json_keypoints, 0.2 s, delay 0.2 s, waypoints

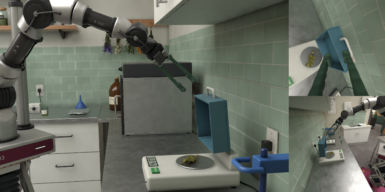R 654 444 381, 42 59 -69, 63 37 69, 33. Camera 1229 -494 484, -63 76 -13, 77 64 -2
{"arm": {"points": [604.4, 373.7, 464.7, 638.0, 434.4, 363.3, 670.8, 453.8, 399.4]}}

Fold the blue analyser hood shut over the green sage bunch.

{"arm": {"points": [614.7, 395.9, 472.9, 660.7, 453.0, 374.3, 687.7, 474.9, 413.7]}}
